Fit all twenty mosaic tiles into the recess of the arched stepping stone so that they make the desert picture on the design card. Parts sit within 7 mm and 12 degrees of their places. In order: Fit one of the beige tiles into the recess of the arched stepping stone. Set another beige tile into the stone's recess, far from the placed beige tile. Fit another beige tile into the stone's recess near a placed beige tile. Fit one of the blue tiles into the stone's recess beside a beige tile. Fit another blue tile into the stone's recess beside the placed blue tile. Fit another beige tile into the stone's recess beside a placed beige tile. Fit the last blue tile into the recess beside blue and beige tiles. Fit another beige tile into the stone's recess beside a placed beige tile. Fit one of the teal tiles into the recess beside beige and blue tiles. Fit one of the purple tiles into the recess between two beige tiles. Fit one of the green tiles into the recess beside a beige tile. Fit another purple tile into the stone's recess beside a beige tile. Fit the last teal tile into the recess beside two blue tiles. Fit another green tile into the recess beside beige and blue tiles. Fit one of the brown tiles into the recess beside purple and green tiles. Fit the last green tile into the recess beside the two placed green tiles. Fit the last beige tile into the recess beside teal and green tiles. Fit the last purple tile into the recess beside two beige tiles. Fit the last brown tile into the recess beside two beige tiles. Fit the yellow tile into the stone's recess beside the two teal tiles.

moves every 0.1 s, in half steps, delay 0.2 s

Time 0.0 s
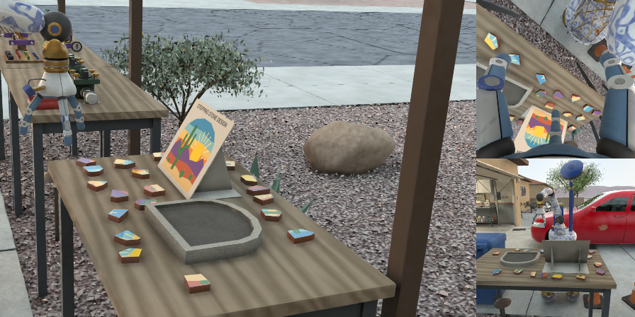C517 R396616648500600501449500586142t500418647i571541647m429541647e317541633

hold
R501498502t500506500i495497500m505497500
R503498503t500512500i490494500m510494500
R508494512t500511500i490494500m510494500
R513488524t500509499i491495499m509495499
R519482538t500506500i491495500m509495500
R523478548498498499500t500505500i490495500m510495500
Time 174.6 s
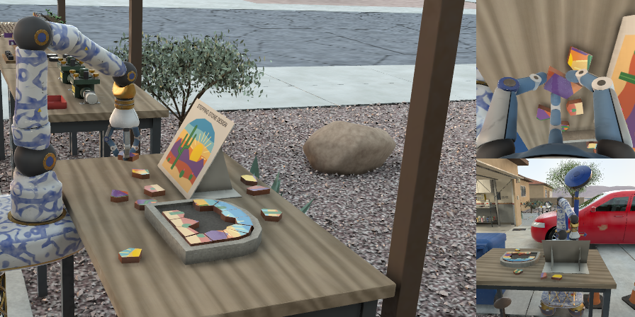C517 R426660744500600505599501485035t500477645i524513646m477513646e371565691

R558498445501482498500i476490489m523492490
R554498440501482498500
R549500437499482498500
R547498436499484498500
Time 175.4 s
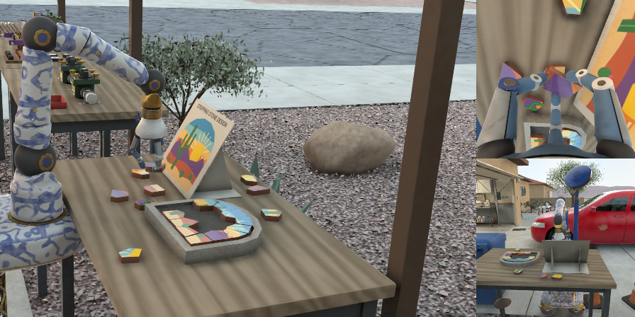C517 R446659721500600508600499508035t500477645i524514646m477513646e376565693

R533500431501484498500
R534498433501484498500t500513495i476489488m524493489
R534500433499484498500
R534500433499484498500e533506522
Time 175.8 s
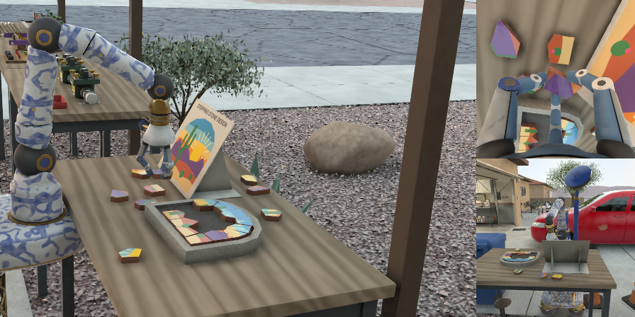C517 R454659706500600509598498520035t500477645i524514646m477513646e380565695

R534500433501484498500t500512495i477490489
R532498435501484498500
R533500431499486498500
R533502431499484498500
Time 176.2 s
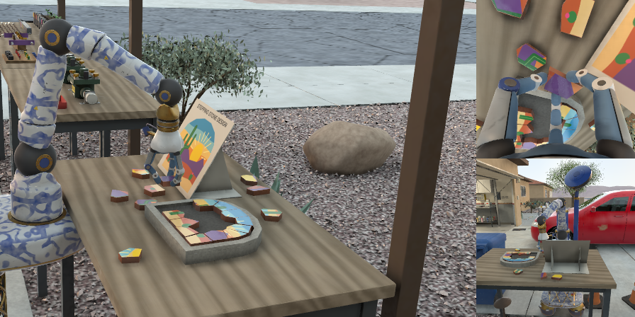C517 R462659690500599511594496533035t500477645i524514646m478514646e388567699

R532504435501484498500i476490488
R525508448501488498500
R517514464499492498500
R509512481
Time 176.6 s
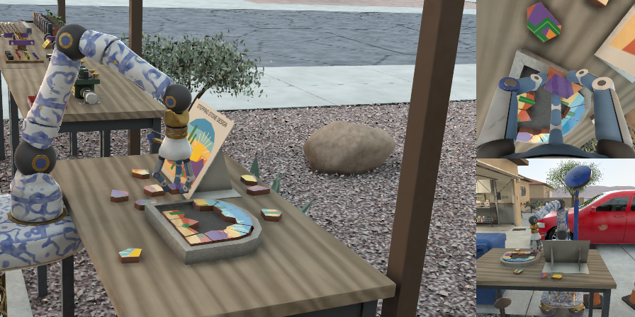C517 R468661677500599511590495543035t500477645i524514646m478514646e398570700

R504508493
hold
hold
hold
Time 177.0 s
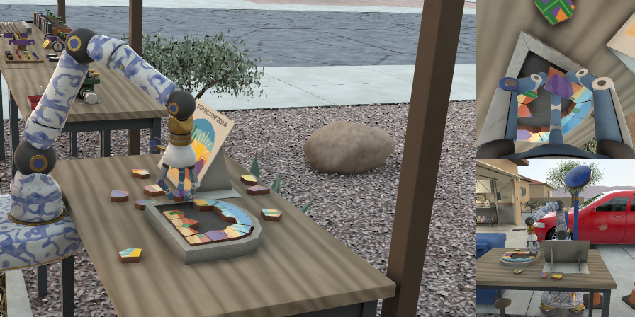C517 R470663675500599511589495544035t500477645i524514646m478514646e401571700

R500500500
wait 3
R502502499500502500500
R504506499501504498500t500511495i475491488
R504508499
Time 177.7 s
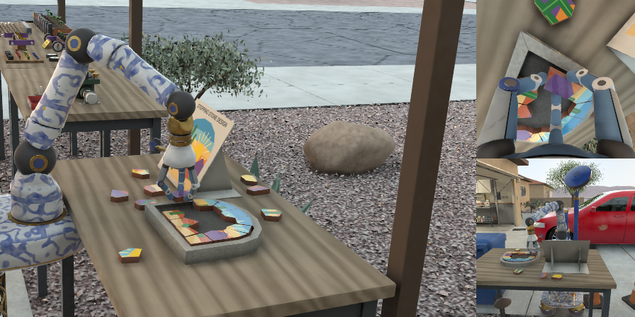C517 R470663675501599511590495544035t500477645i524514646m478514646e401571700

R502510499
R502514499
R500518500
R500518500
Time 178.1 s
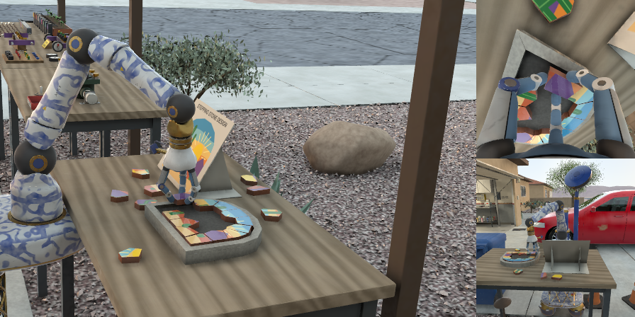C517 R471665675502599511590493543035t500478645i524515646m478514646e402572700

R500514500
R501508502
Rt500510496
R503500503
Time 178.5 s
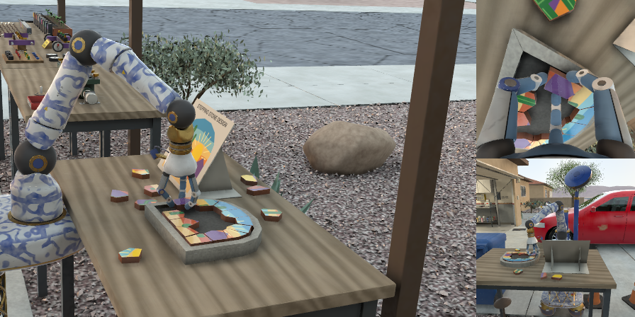C517 R471668675502599511590494543035t500478645i524515646m478514646e403573701

R503498503
hold
hold
R500500500
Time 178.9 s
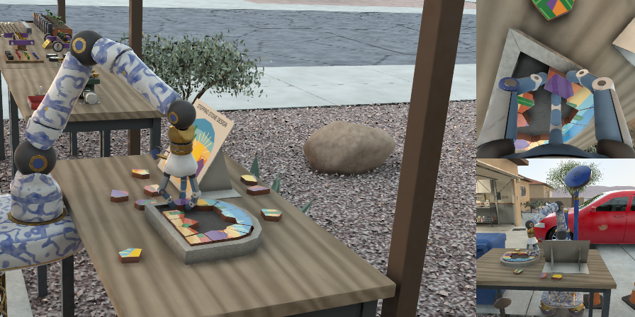C517 R471668675502599511590493543035t500477645i524514646m478514646e403573701

hold
Rt500507497i481492492m518493492
R500498500t500502499i493498498m507498498
Rt500499500i501500500m500501500
Rt500499500i501501500m499501500
R500498500t500498500i501501500m499501500
R500494500t500498500i501501500m499501500
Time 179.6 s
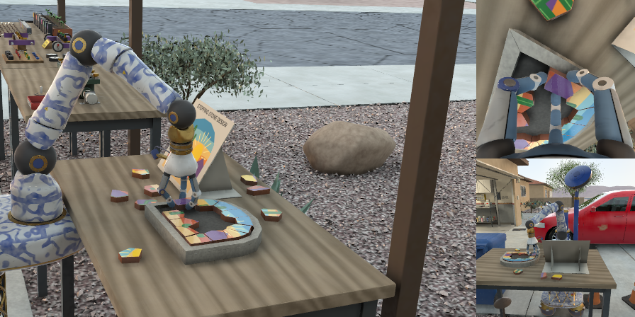C517 R471668675502599511590493543039t500476646i526515647m476515646e403573701

R500490500t500493500i504503500m496503500
R499482498t500487501i509505500m490505500
R499474496t500484501i512506500m488506500
R494472487498494501500i508504500
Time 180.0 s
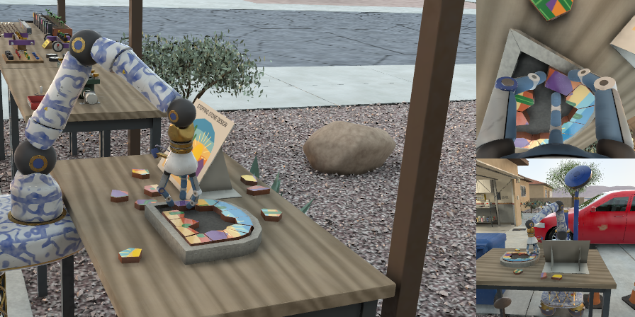C517 R471667675502599511590493543047t500471646i528517647m473517646e403572701

R491476473498488501500
R484484457498482499500
R480492443498476499500t500499500
R476496436498472499500
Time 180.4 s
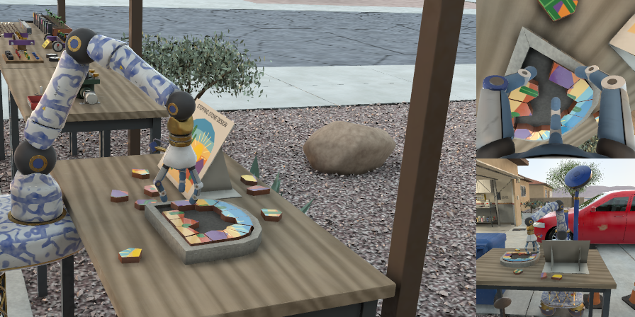C517 R470662671501599510588494548070t500457647i537522647m463522646e400571698

R475498430496470499500
R474500426495468497500
R474500426495468497500
R474500426496468499500
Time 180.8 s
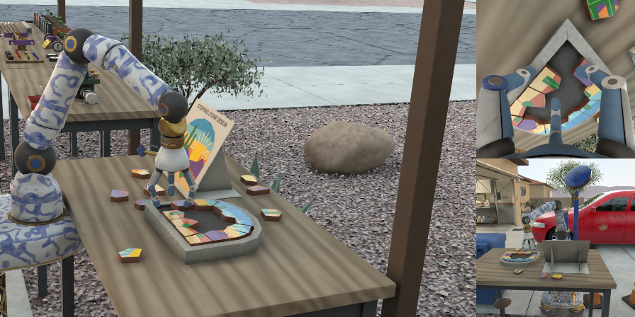C517 R465661657501600508576494565071t500457647i538522647m463522646e401571694

R474498426496468499500e512506484
R474498428496468499500
R475500430496468499500
R474500426496468499500
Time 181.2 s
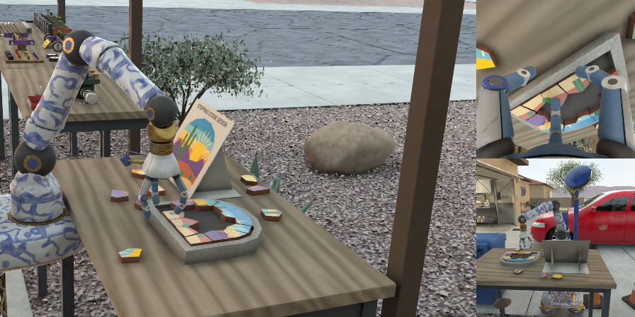C517 R460661642501600506558495581071t500457647i538522647m463522646e403572689

R474500426496468499500
R474500426496468499500
R474500428494468500500
R476502434494470502500
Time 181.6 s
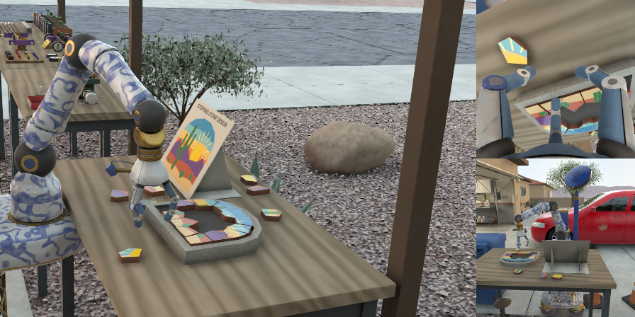C517 R454661626501600504538496593071t500457647i538522647m463522646e405574683

R479506439496474501500
R485512452498480501500
R489516468498486501500
R494514485
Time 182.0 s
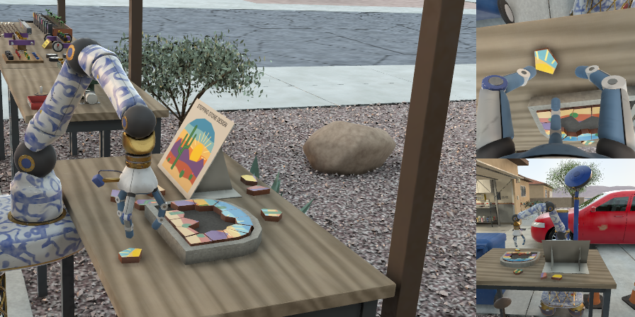C517 R450662612500600501518499598071t500457647i538522647m463522646e408576677

R498508494
R500504500
R500502500
hold
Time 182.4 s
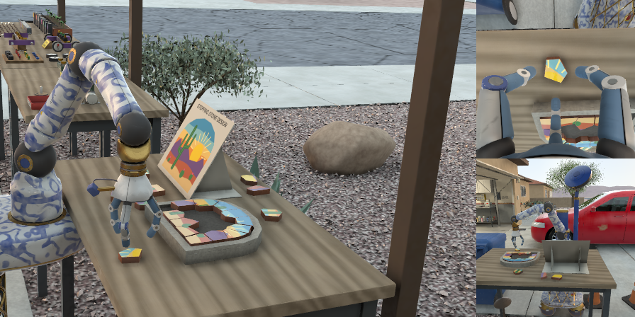C517 R449664609500600500513500599071t500457647i538522647m463522646e409577675

hold
hold
R500510500499500498500t500505500i496497500m504497500
R500522500
R499534498t500505500i496497500m504498500
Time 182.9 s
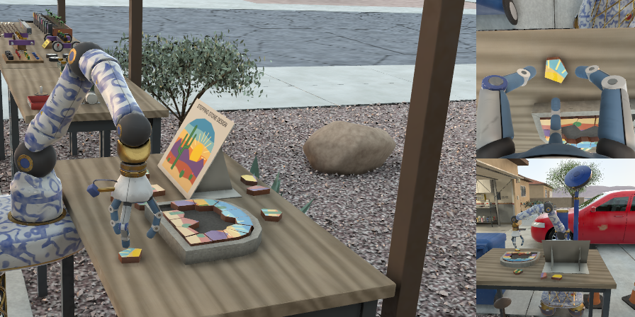C517 R448665609500600500514500599071t500457647i538522647m463522646e409577675

R499540498t500505500i495498500m504498500
R499538498499502498500t500505500i495498500m504498500
R500530500t500505500i495498500m504498500
R500520500t500505500i495497500m504498500
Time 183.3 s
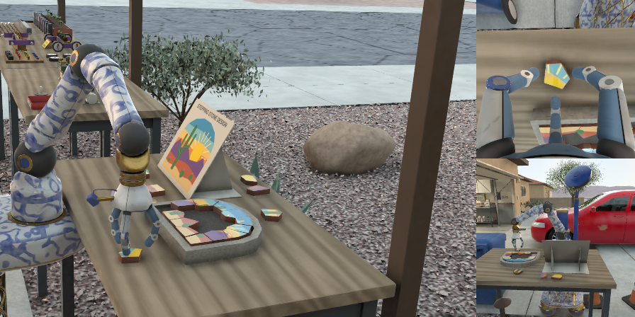C517 R448673609501600500514500599056t500465647i531518647m468518647e411579674

R500510500t500505500i496497500m504498500
Rt500505500i496497500m504498500
Rt500505500i495497500m504497500
R500500500t500501500i495497500m504497500
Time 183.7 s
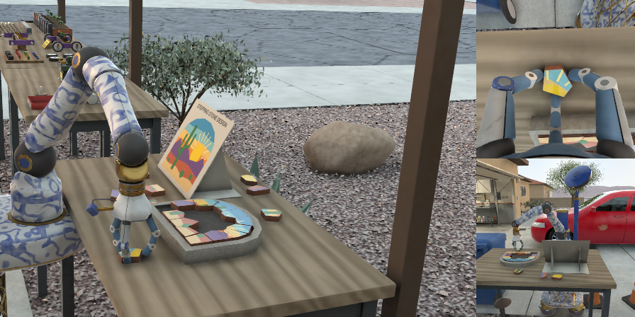C517 R448676609501600500515500599046t500470647i527515647m472516647e412579673

Rt500503499i496497499m504498499
Rt500510496i488493494m512493495
Rt500517493i480488490m520489491
Rt500518492i478487488m522488489
Rm521489490
Rt500517493
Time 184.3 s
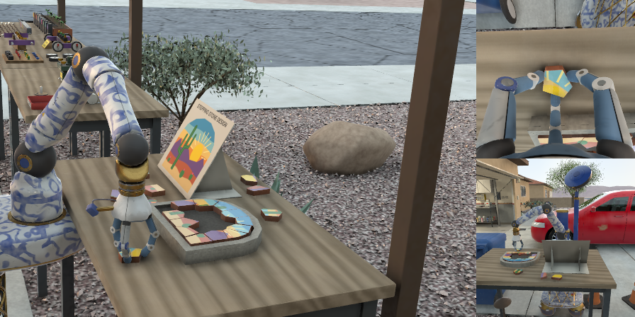C517 R448676609501600500515500599040t500473646i524514646m475514646e412579673

R500496500
R500490500
R501476502
R501462502e493492512
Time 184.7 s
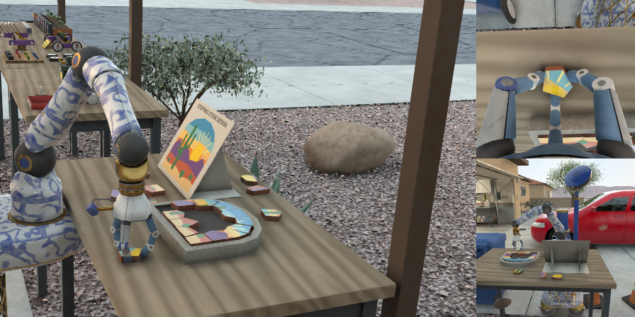C517 R449675609501600500515500599039t500473646i524514646m475514646e411579673

R505450503500506500500
R510444506500512500500
R513450511500518500500
R519462516501524498500i479486489m521490491
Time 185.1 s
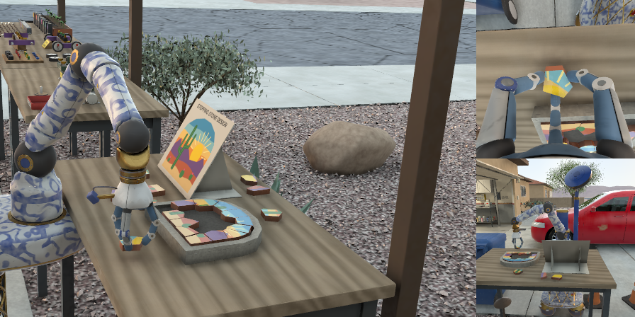C517 R449666609501600499519500598039t500473646i524514646m475514646e409577676

R524476518501530498500
R528484519501534498500
R531492523501538498500
R531498523501540498500
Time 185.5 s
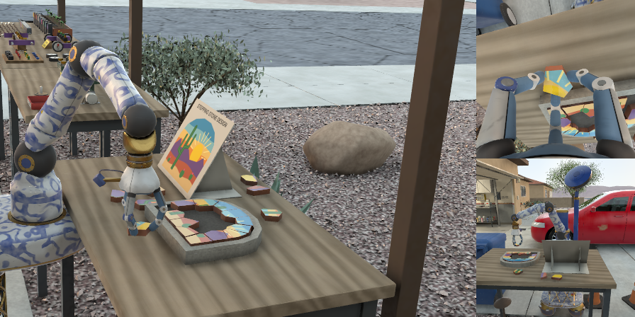C517 R454660613503600500538499592039t500473646i524514646m475514646e409576679

R531500523501538498500
R532500525501538498500
R532500525501540496500
R531498523501540496500
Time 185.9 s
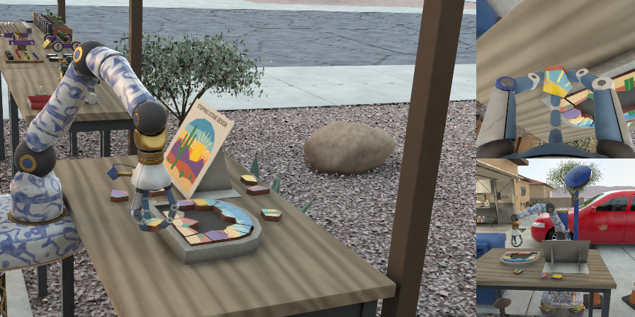C517 R461659618504600500563497578039t500473646i525514646m475514646e411577682

R531498523501540498500e518508520
R532500525503540497500e520510519
R532502525503538497500
R531500523501538498500t500516494m521491491
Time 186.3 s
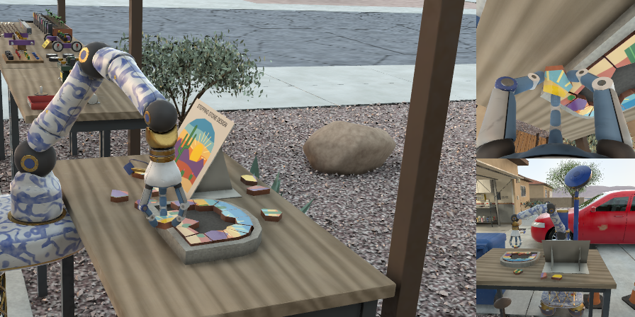C517 R468659624507600500585494553039t500473646i525514646m476514646e414578686

R532498525501540498500
R531498523503540495500
R531500523503540495500
R531500523503538497500
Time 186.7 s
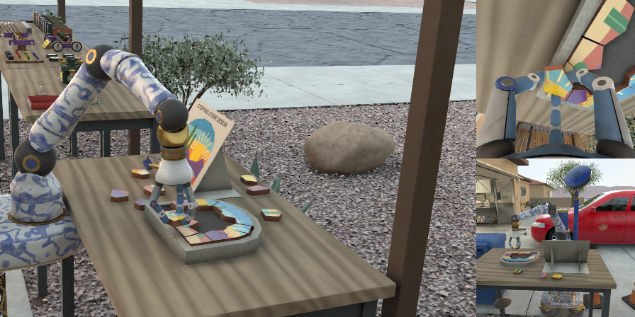C517 R474659628509600499595492530039t500473646i525514646m476514646e417580689

R532500525503538497500
R531498523503538497500
R531500523503540497500
R532500525505540496500
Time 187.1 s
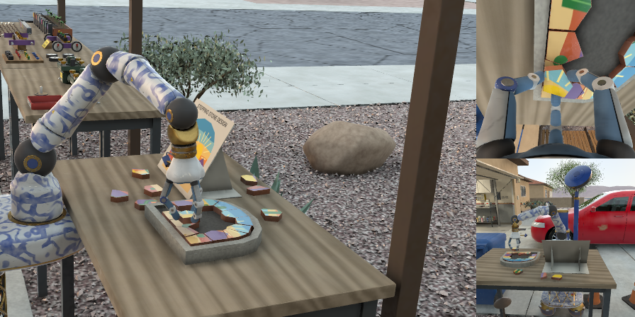C517 R481659633510599499599490502039t500473646i525514646m476514646e420582693

R531498523505538495500
R531500523505538495500e518516520
R532500525505540496500
R532500525503540497500
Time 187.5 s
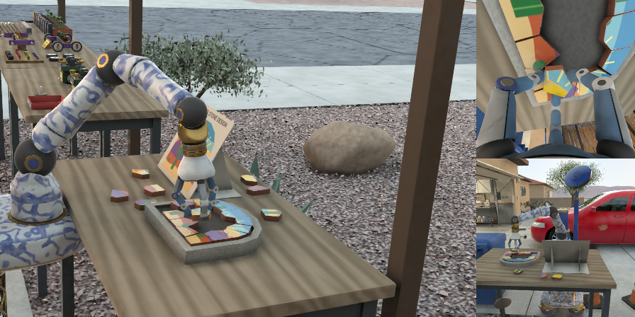C517 R487659638513599499596488473039t500473646i525514646m476514646e423585696

R531498523503538497500
R531498523505538496500
R531500523507538496500
R529502521505538496500
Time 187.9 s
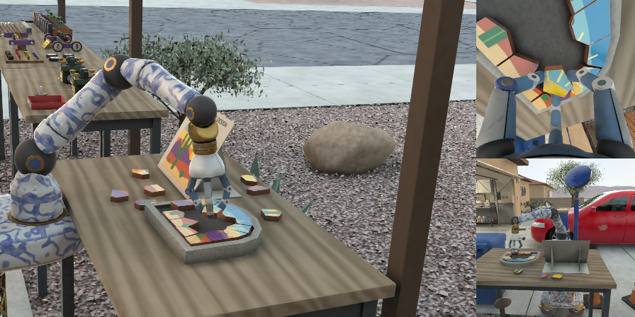C517 R494659644514599499584487447039t500473646i525514646m476514646e427588700

R526504520505536496500
R524506518503530497500
R519508516503522497500
R513510511503516497500i477487489
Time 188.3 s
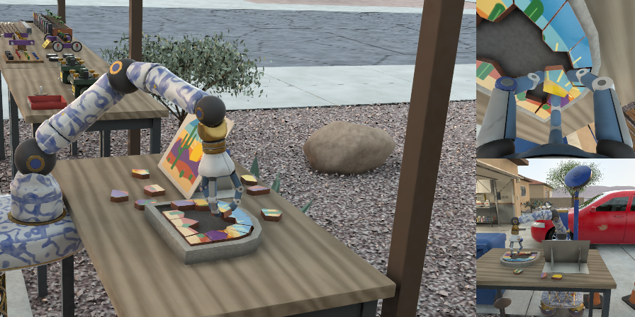C517 R500660648516599499567488427039t500473646i525514646m476514646e429591702

R507508504501510498500
R504506501
R501504502500502500500
hold
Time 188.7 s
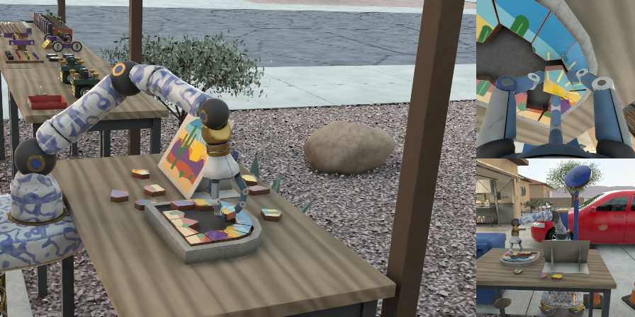C517 R502662649517599499561488421039t500473646i525514646m476514646e430592703

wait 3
R498502501
R498504501500502500500
R499506502
R499508502
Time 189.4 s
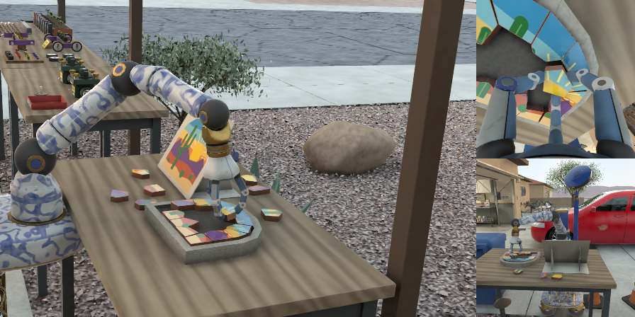C517 R502663650517599499560489421039t500473646i525514646m476514646e430592703

R498512501
R500514500
R500514500
R500510500
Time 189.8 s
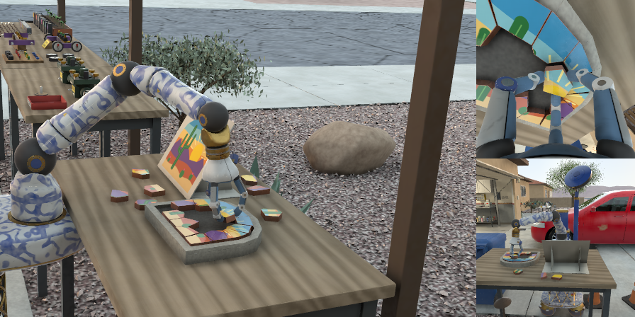C517 R501665650517599499560489421039t500473646i525514646m476514646e430593704

R502506499
hold
R504500499
hold
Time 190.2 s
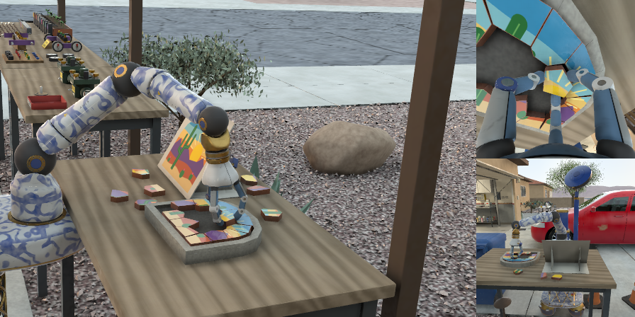C517 R502667650517599499560489421039t500473646i525514646m476514646e431593704

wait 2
R500498500t500508497i488493495m511495496
Rt500499500i499500500m501500500
R500498500i501500500m499500500
R500498500t500499500i501501500m499501500
R500496500t500498500i501501500m499501500
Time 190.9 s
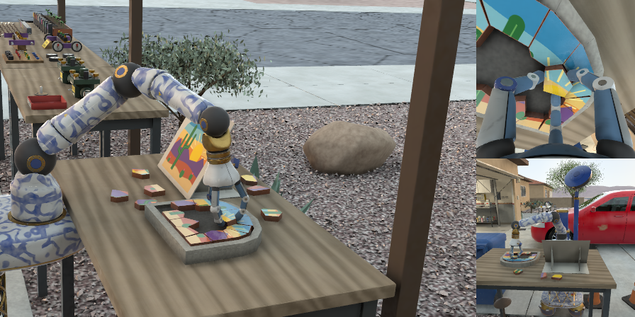C517 R502667650517599499560489421043t500471646i527515647m475515646e431594704

R500490500t500498500i502501500m498501500
R500478500t500491500i507504500m493504500
R500466500t500486500i511507499m488507500e498496501
R500452506500502500500t500486500i511507499m488507500e495494504
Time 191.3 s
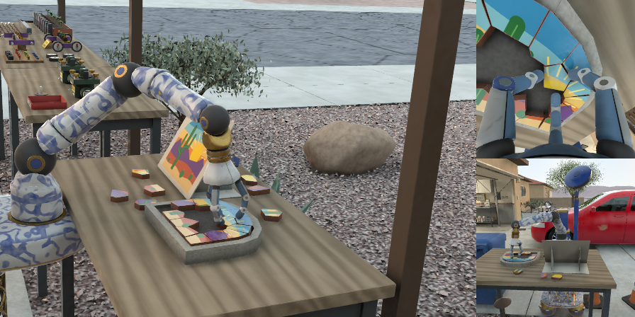C517 R502665650517599499560489420050t500468646i529516647m472517646e431593703

R501446518502504501500
R501448535502508501500i504502500
R503462549502510501500
R505476563501514504500
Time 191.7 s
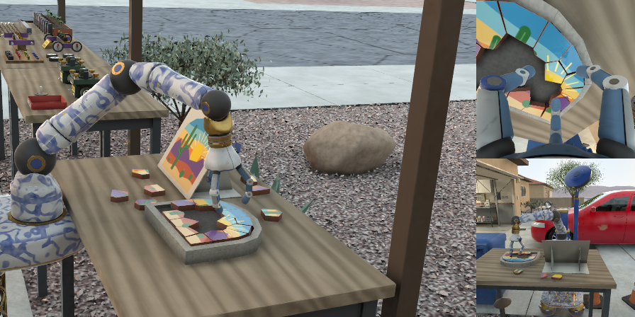C517 R502655653516599499557490419076t500454646i540523646m460523646e429591705

R503486565501514504500
R503492557503512503500
R501494541502510501500
R500496525
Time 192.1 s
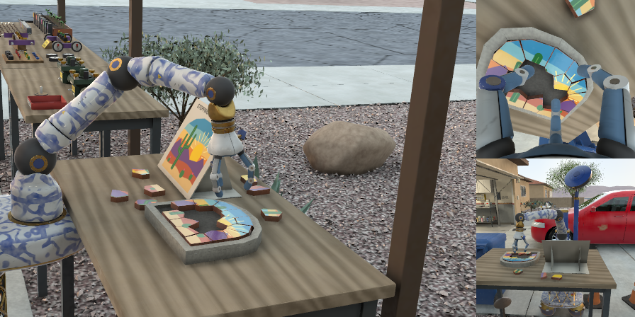C517 R503651666514599499550492414077t500454646i540523646m460523646e426590711

R502498514
R501498504502502501500
R500500500
R500500500500500500500
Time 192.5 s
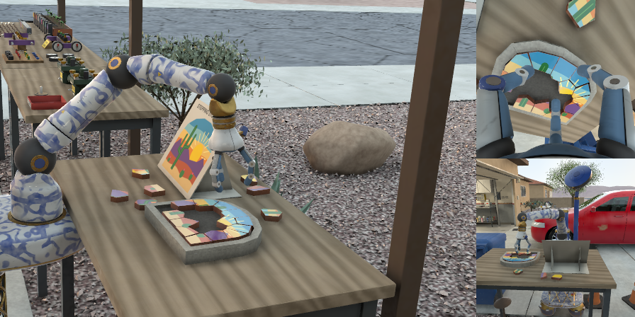C517 R503650670513599499547493412077t500454646i540523646m460523646e425590713

hold
hold
hold
B500495500
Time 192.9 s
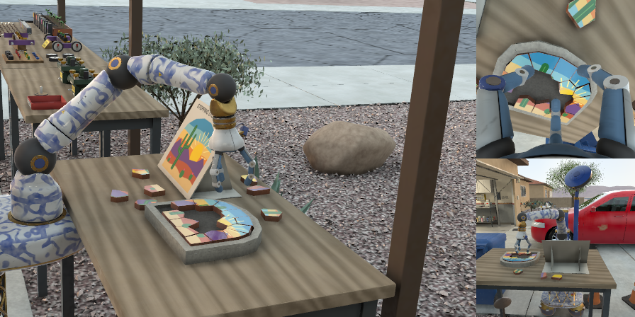C517 R503650670513599499547493412077t500454646i540523646m460523646e425590713

B500487500
B500477501
B500469501
B500461501
B500454501
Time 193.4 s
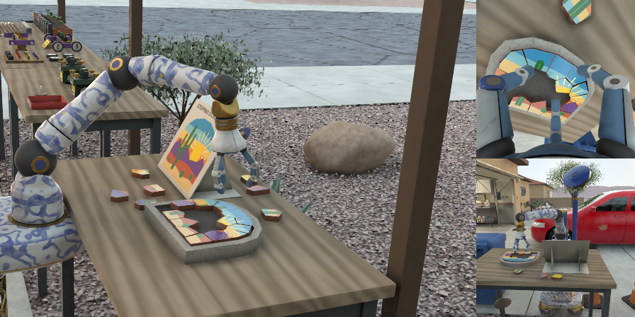C517 R506650664513599499547493412077t500454646i540523646m460523646e429590705

B500448502
B500445502
B500442501
B500441501
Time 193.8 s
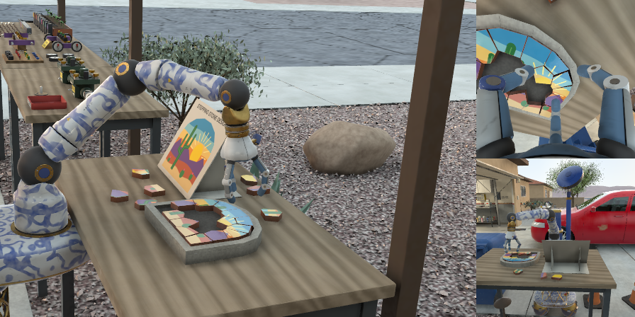C517 R514650647513599499547493412077t500454646i540523646m460523646e437590686

B500442502
B500445502
B500450501
B500455501
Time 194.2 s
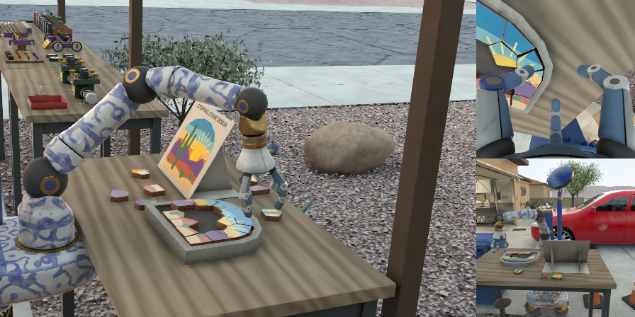C517 R523650625513599499548493412077t500454646i540523646m460523646e446590665

B500462501
B500469501
B500478500
B500488500
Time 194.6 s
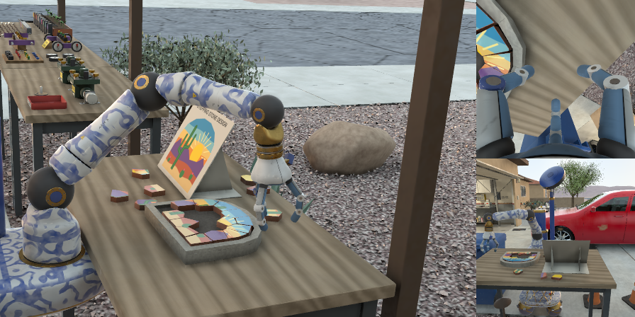C517 R531650609513599499548493413077t500454646i540523646m460523646e453590650

hold
hold
hold
hold
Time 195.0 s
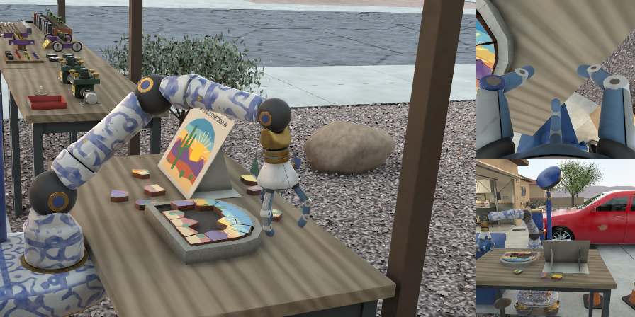C517 R533650605513599499548493413077t500454646i540523646m460523646e454590647

R501500502
R500500508500502500500
R500500523501506502500
R500500537501508502500
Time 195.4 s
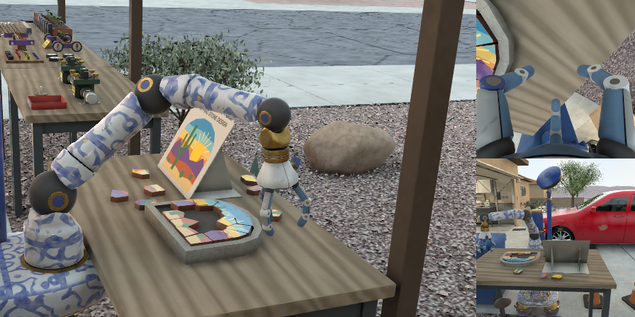C517 R533650606513599499548493412077t500454646i540523646m460523646e454590647

R503500557502512501500
R503500574503518503500
R502502593504522505500
R504502605504524505500
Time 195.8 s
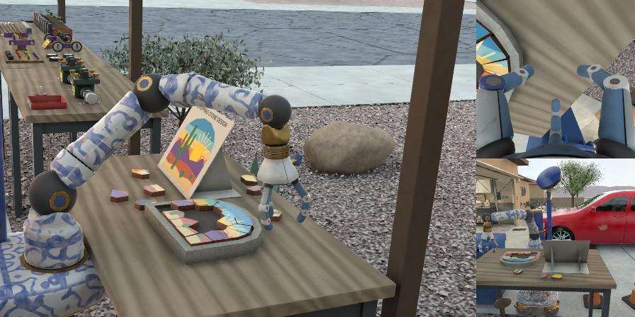C517 R533650617512599499540495408077t500454646i540523646m460523646e453591653

R505502609503524503500e493520550
R503502611502526506500
R503502611502524506500
R504502607504524505500
